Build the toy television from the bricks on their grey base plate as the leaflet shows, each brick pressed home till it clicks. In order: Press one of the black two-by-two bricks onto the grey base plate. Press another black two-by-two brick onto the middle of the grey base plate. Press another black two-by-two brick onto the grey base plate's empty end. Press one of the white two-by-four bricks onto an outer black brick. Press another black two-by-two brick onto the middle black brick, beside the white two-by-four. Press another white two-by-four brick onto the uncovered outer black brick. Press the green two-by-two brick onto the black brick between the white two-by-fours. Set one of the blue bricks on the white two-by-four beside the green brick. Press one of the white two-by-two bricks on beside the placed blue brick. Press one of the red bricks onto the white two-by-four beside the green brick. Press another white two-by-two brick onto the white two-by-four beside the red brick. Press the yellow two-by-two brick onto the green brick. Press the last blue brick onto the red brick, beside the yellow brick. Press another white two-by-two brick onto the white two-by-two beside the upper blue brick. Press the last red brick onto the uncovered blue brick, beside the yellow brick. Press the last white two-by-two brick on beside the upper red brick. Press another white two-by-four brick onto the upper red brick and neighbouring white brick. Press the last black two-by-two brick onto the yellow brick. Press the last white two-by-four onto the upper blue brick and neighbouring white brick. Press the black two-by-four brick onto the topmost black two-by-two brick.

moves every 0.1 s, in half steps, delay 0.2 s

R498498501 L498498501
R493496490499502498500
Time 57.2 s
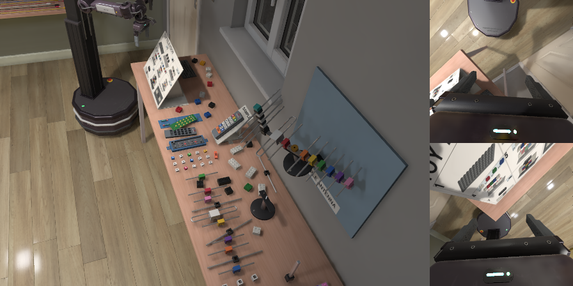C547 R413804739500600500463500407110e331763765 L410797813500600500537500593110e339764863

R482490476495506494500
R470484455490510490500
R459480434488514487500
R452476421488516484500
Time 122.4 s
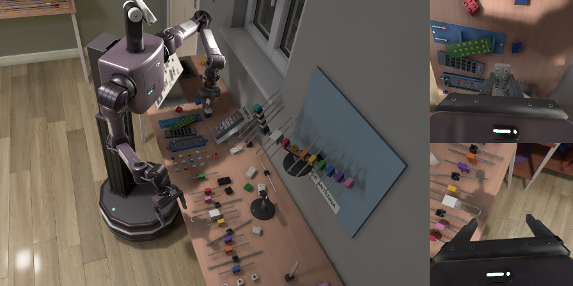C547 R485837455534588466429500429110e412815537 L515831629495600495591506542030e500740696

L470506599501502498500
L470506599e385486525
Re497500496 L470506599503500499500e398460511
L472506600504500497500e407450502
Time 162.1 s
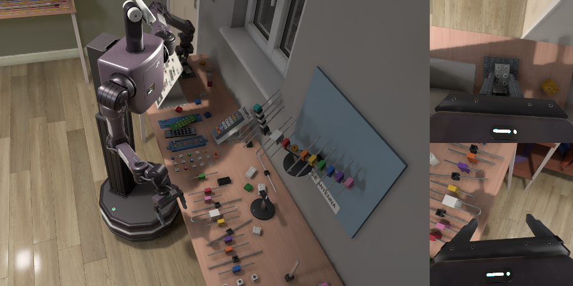C547 R485837455534588466429500429110e412815536 L474851766489596526592500539030e439738708

L495498497
L496500498
L498502499
L498502499
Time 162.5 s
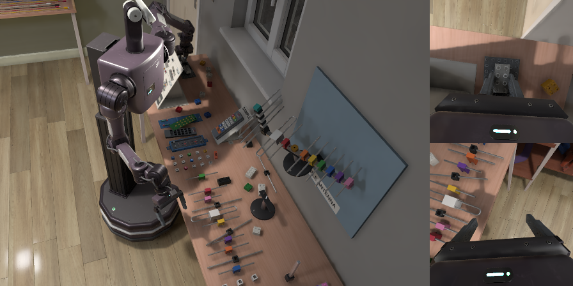C547 R485837455534588466429500429110e412815536 L473851766489596526592500539030e439738707

L498504499
L498510499
L497516501
L497520501
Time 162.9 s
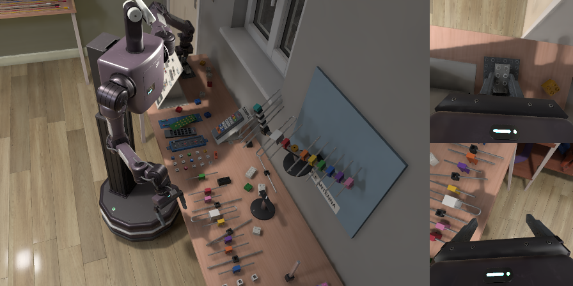C547 R485837454534588466429500429110e412815536 L474852766489596526592500539030e439738707

L497524501
L496526503
L497524501
L497514501
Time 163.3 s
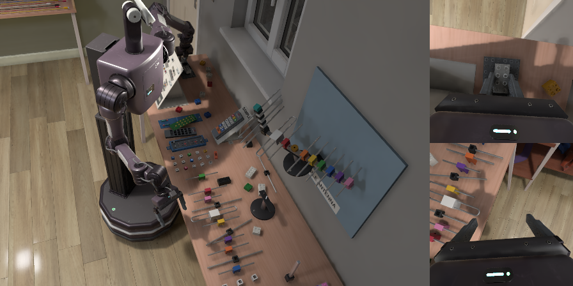C547 R484837454534588466429501429110e412814536 L474853766489596527592499539030e440739708

L498504499
L498502499
hold
hold
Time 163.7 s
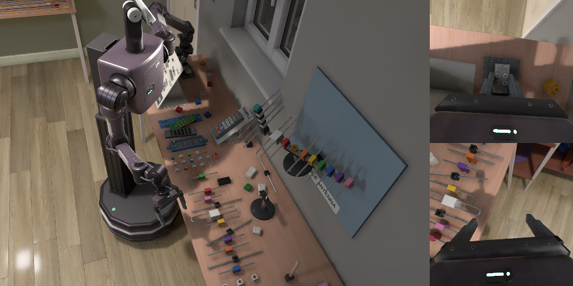C547 R485837455534588466429500429110e412815536 L474853766489596527592499539030e439739708

L499502497497500501520
hold
hold
hold
